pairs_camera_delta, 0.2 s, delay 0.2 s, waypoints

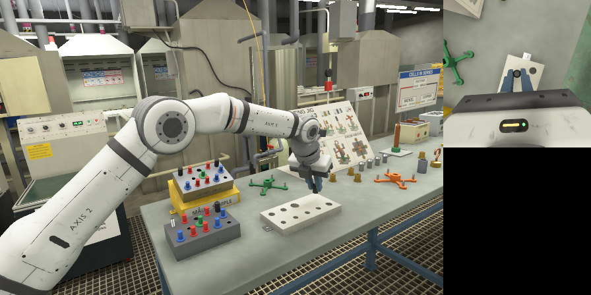R 289 119 765, 36 76 54, 73 12 -67, 15. Base. Camera 415, -9 -96 -26

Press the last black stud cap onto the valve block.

position x=-72 y=-28 z=-28 rotation rx=-0.2 ry=-0.1 rz=+0.0 grip=-15 | base forward=+1 left=+0 turn_left=+0.0
